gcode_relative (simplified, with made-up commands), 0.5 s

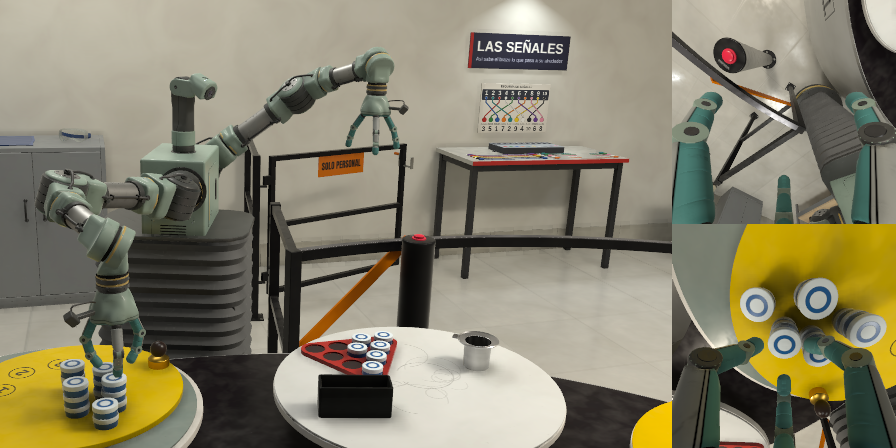R 24 -754 199, 0 1 -100, -37 93 1, 53, tips 0 -35 146, 30 17 147, -30 17 147. L 559 102 500, 0 0 -100, 0 -100 0, 142, tips 0 82 147, 71 -41 147, -71 -41 147. Base. Camera 394 -2067 837, 3 97 -26, 100 -2 4

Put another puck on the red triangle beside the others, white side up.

T1 G91 G1 X-0.6 Y-0.4 Z-16.8 A-0.6 B0.1 C0.0 S52.4
